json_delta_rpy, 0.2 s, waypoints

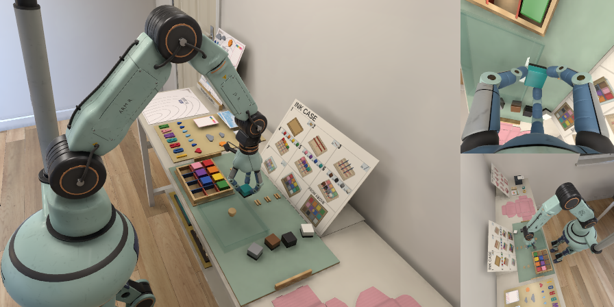R 457 14 91, 1 0 -100, 99 -14 1, 37, tips 0 -26 146, 23 13 146, -24 14 146. Base. Camera 12 -705 836, 38 71 -59, 90 -44 4

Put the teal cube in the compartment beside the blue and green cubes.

{"arm": {"position": {"x": -40.0, "y": 43.6, "z": 0.0}, "rotation": {"roll": 0.3, "pitch": 0.6, "yaw": -4.0}, "grip": 0.16, "thumb": {"thumb_x": 0.0, "thumb_y": 7.5, "thumb_z": -2.9}, "index": {"index_x": -11.0, "index_y": -6.0, "index_z": -4.0}, "middle": {"middle_x": 11.7, "middle_y": -6.0, "middle_z": -4.0}}, "base": {"forward": -0.2, "left": -0.1, "turn_left": 0.0}}
